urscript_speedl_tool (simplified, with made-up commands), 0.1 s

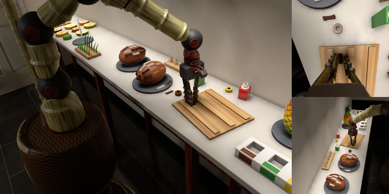R 139 628 890, 0 100 0, 90 0 44, 19. Base. Camera 1510, -6 55 83, 99 11 0

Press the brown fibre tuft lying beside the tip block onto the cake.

speedl(in_tool([0.000, 0.000, 0.000, 0.00, 0.00, 0.00]), a=5)
rq_move(225)
set_base([0.000, 0.000, 0.00])
